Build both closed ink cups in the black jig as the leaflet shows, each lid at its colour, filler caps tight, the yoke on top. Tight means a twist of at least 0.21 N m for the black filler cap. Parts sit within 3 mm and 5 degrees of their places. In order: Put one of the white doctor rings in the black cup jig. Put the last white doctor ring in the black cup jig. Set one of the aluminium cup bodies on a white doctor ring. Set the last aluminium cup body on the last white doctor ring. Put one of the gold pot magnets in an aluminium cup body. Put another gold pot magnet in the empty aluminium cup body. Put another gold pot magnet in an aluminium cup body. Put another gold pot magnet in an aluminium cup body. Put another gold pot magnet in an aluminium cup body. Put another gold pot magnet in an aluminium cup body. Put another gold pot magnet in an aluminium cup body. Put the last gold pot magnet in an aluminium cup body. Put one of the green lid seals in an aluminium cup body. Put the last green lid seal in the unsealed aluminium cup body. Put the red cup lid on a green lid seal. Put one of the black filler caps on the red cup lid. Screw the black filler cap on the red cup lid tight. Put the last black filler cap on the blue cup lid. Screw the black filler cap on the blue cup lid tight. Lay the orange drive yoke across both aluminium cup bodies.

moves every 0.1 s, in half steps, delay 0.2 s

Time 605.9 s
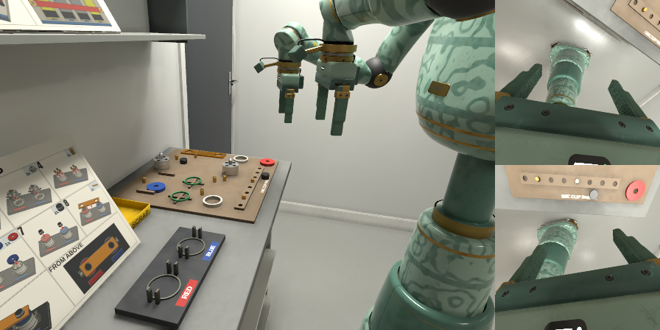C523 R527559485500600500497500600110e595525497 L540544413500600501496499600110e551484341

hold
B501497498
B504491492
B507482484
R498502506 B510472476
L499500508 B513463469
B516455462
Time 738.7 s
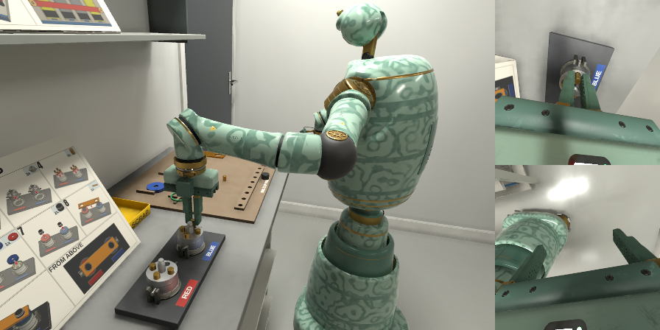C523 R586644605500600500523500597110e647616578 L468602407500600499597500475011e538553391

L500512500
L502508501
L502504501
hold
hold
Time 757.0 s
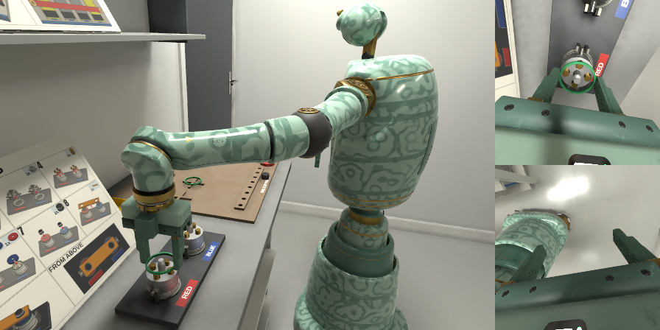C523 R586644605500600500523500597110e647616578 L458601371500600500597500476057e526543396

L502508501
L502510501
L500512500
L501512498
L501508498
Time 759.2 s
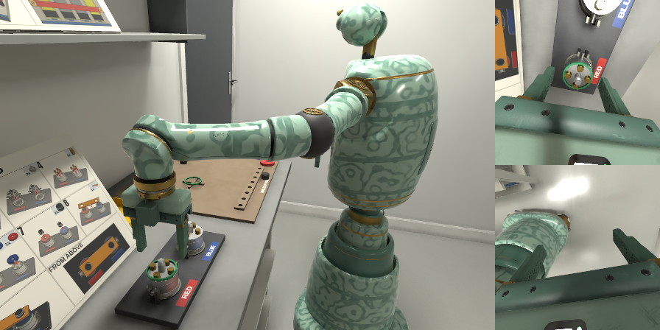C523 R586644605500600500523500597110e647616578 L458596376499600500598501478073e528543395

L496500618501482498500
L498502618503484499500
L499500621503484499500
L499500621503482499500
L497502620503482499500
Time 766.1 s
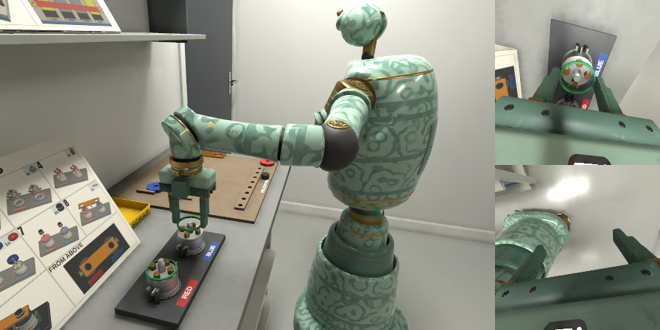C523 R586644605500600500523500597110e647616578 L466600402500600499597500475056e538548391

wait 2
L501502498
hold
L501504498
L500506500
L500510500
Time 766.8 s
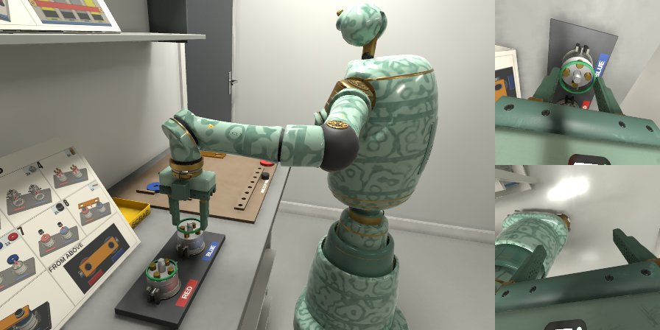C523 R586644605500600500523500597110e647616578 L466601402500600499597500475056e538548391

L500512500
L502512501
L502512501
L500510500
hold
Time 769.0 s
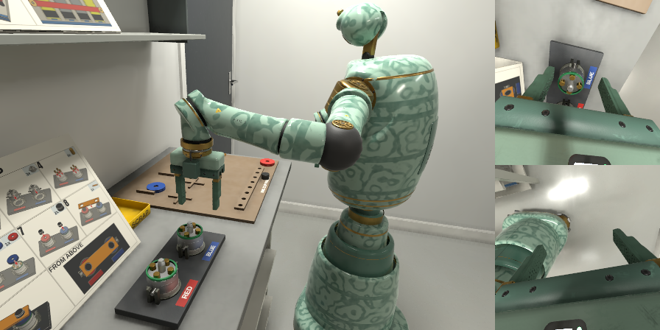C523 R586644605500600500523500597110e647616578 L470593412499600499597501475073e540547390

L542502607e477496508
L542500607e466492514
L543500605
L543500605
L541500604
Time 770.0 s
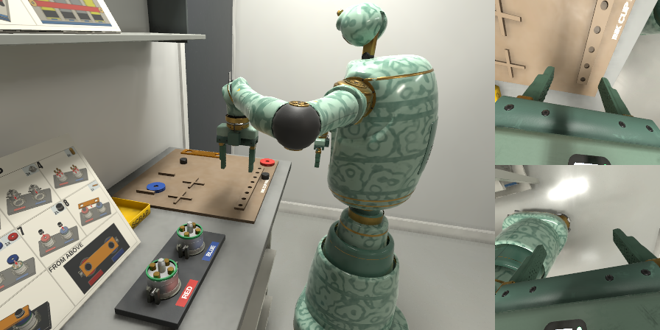C523 R586644605500600500523500597110e647616578 L492593468499600499597501475073e519540401

L541500604
L541500604
L541500604
L543502605
L542502607
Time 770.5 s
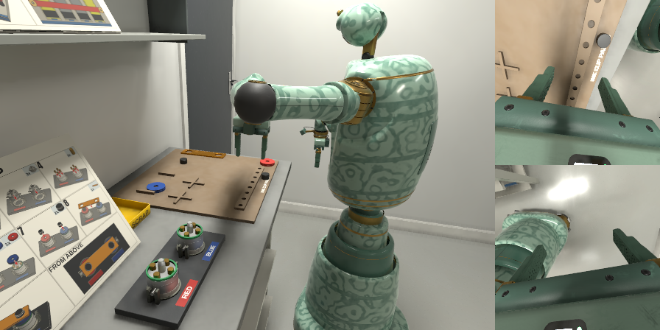C523 R586644605500600500523500597110e647616578 L502594492499600499597500475073e500534423

L540506606
L539514603502498501500
L539528599
L536540591
L526552567
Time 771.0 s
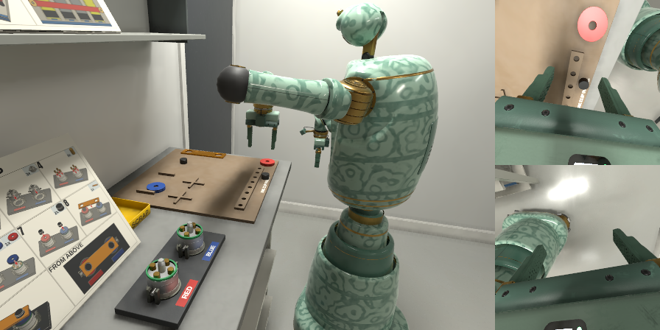C523 R586644605500600500523500597110e647616578 L513595521499600499597500475073e490530454

L518560540
L510552517
L504536506
L502518501
L500506500
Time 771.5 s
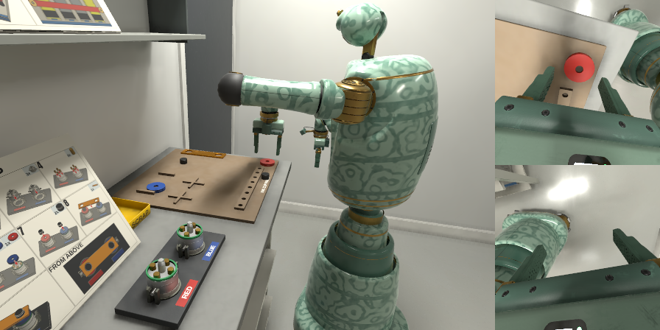C523 R586644605500600500523500597110e647616578 L519607536500600499597500475073e489537472

hold
hold
L503514499
L505528498
L503532497
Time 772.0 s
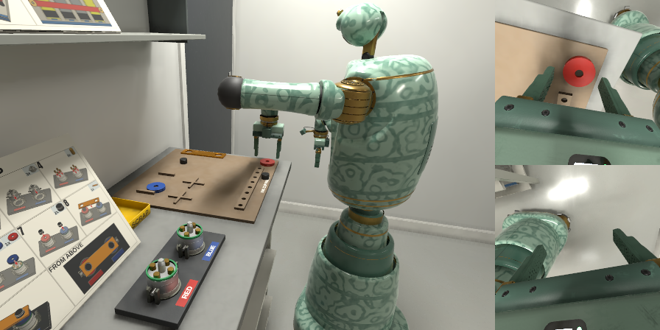C523 R586644605500600500523500597110e647616578 L519610537500600500597500475073e489539473

L503524499
L500514500
L500506500
hold
hold
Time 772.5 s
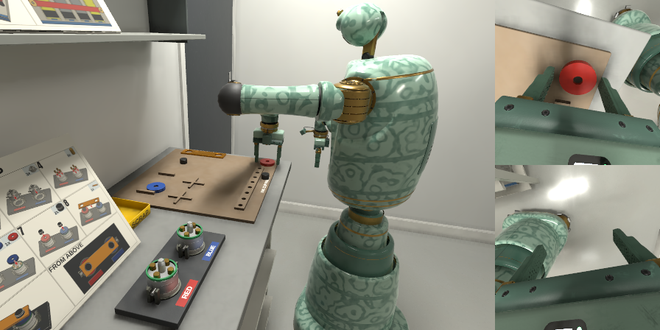C523 R586644605500600500523500597110e647616578 L520617536500600500597500475073e489543473

L501500498500500500460
L500500500500500500460
L500498500500500500460
L502498501500500500490
L503500499500500500490
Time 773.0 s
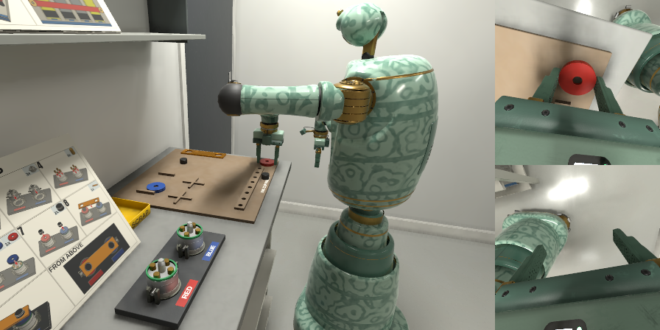C523 R586644605500600500523500597110e647616578 L520617536500600500597500475057e489544473

L501500498500500500490
hold
L500498500
hold
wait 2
L500482500
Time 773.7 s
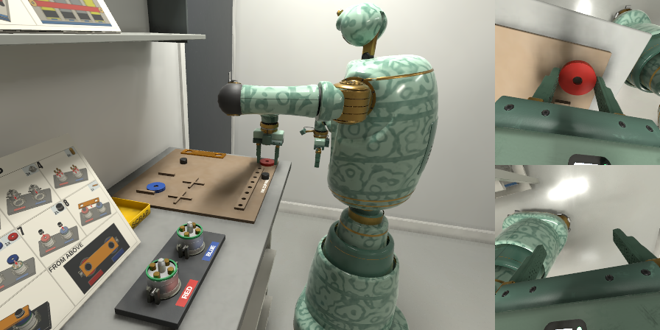C523 R586644605500600500523500597110e647616578 L520617536500600500597500476057e489543473

L500462496
L494442482
L489434465
L478438439
L470450416
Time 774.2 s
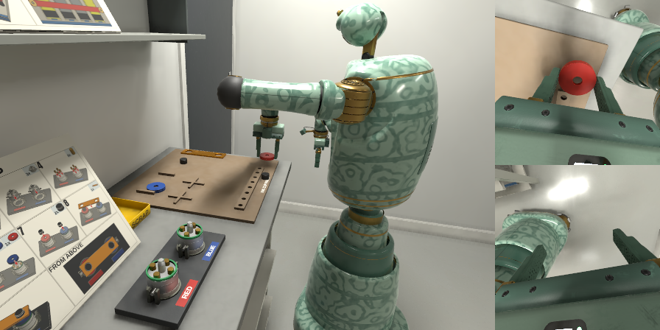C523 R586644605500600500523500597110e647616578 L519608534499600501597501475057e488539471

L466464401499500497500
L464476396
L462488395
L463492393
L463494393
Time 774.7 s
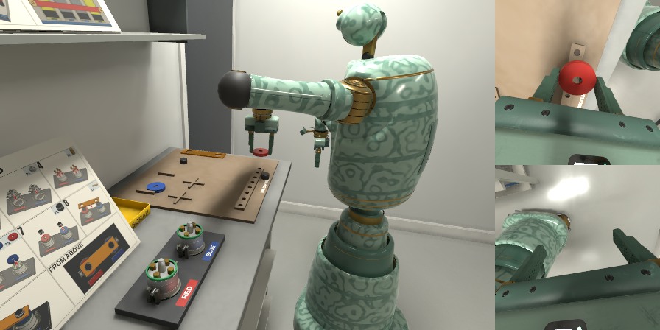C523 R586644605500600500523500597110e647616578 L510598511500600501597500475057e491532444

L463496393
L463496393
L463496393
L461496392
L461496392500500500500
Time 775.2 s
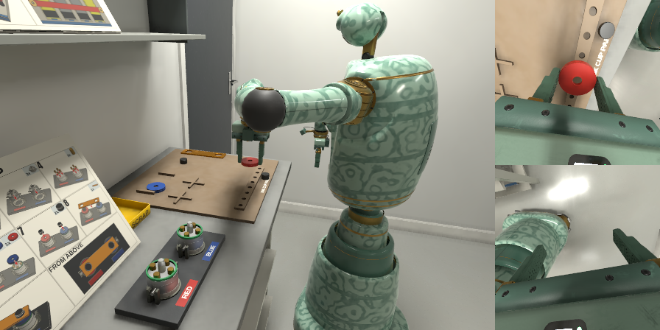C523 R586644605500600500523500597110e647616578 L500597484500600501597500475057e506537414

L460494394
L461494392
L461496392
L461496392
L461496392e552518479
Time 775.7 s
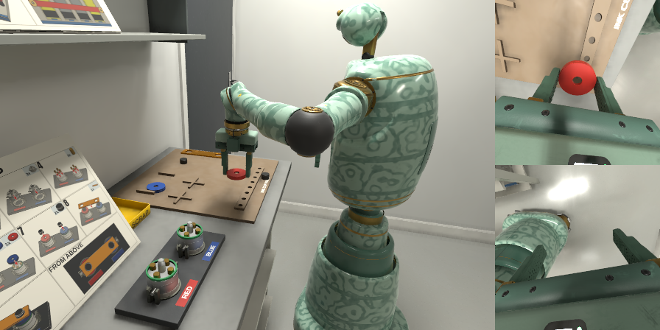C523 R586644605500600500523500597110e647616578 L490595457500600501597500475057e527543396

Re501500503 L461496392e544520484
L461496392e533516488
L461494392e527510492
L461496390e518508494
L461496392e507506499
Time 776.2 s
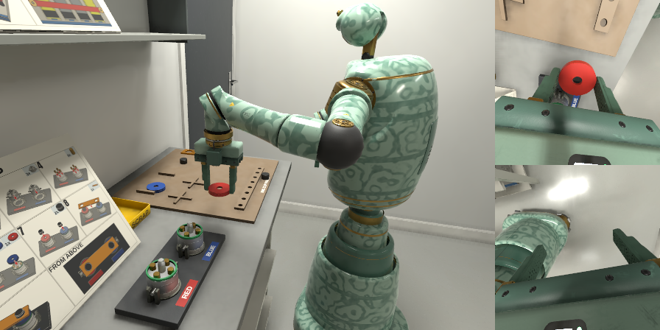C523 R586644605500600500523500597110e647616578 L480594429501600501597500475057e540547390

L459496392e497502501
L459494392e490500504
L461494392e482502507
L461494392
L461494390
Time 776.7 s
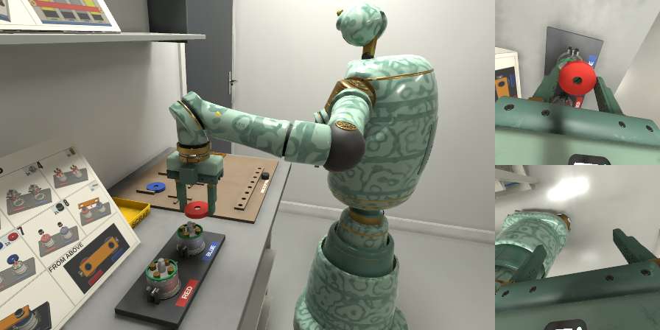C523 R586644605500600500523500597110e647616578 L470593402501600501597499475057e541548390

L461496392
L465502403
L470508416
L480516444497500503500
L491524470
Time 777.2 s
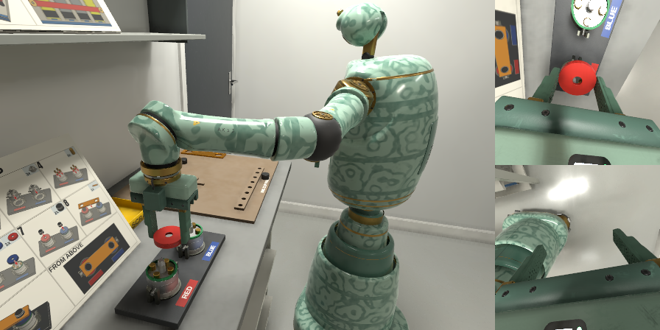C523 R586644605500600500523500597110e647616578 L460592376501600502597499475057e531544394

L498522488
L499514497
hold
hold
hold
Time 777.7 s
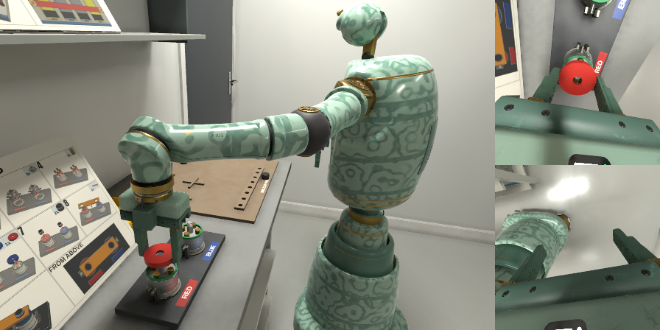C523 R586644605500600500523500597110e647616578 L458597371500600500597500475057e526543397

L503500499
L503502497
L501504498
L500504500
L500508500
L503512499
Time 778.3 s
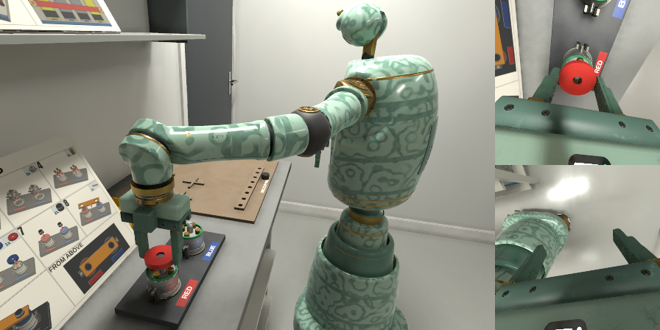C523 R586644605500600500523500597110e647616578 L458598370500600500597500475057e526543397

L502516501
L500516500
L500516500
L500514500
L500510500
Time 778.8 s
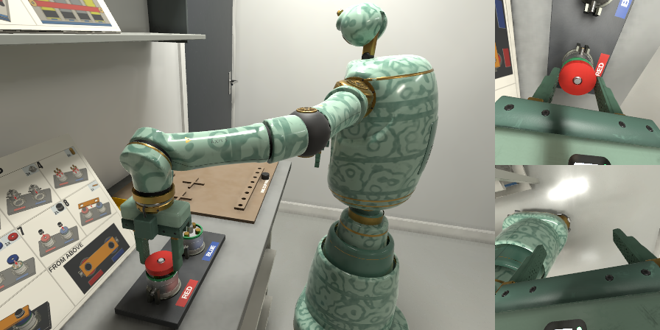C523 R586644605500600500523500597110e647616578 L458602370500600501597500475057e526543397

hold
L503504499
hold
hold
L500504500501500498516
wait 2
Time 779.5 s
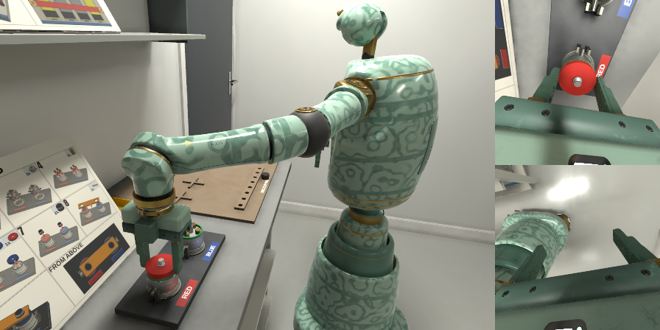C523 R586644605500600500523500597110e647616578 L458603371500600500597501475057e526543397

hold
hold
L502498501
hold
hold
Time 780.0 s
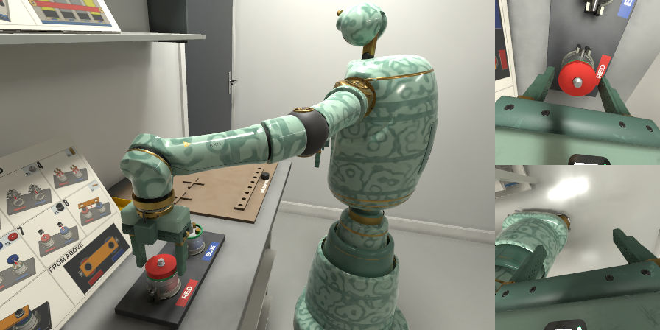C523 R586644605500600500523500597110e647616578 L458604371500600501597500475073e525543397

L501482498
L501464503
L496452524
L492452551
L488466580
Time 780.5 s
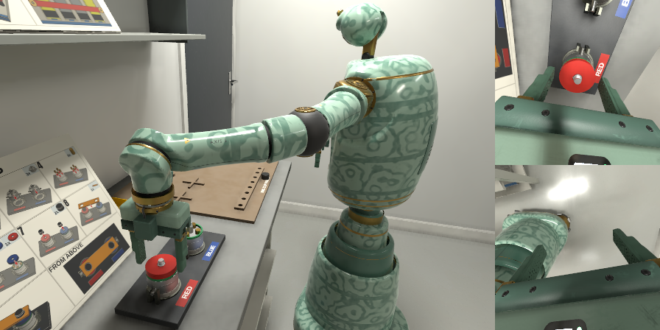C523 R586644605500600500523500597110e647616578 L458600371500600501597500475073e526543397

L487484599
L485496609
L481500611
L479502613
L478502610
